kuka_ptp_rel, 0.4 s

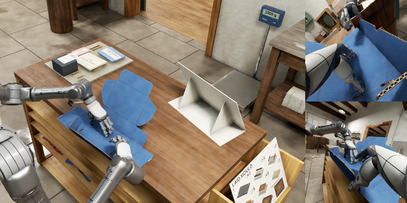R joints 2 19 4 117 81 -72 -26, 512 -167 62, 2 67 -74, 64 56 53, 91, tips 10 -2 134, 25 105 135, 6 104 135, -11 105 132. L joints 39 29 -43 99 67 -69 -30, 596 33 16, 2 -3 -100, -10 99 -3, 104, tips 9 11 133, 25 -113 135, 7 -112 135, -11 -114 132. Torso joints 795. Base. Camera -127 -976 1189, 58 52 -63, 69 -72 5

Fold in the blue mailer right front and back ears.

R: PTP_REL {A1 5.53, A2 -3.35, A3 -2.77, A4 -5.41, A5 -7.04, A6 3.81, A7 2.31}
R: GRIP(90.5)
L: SET_thumb({thumb_x 0.1, thumb_y -0.9, thumb_z 0.1})
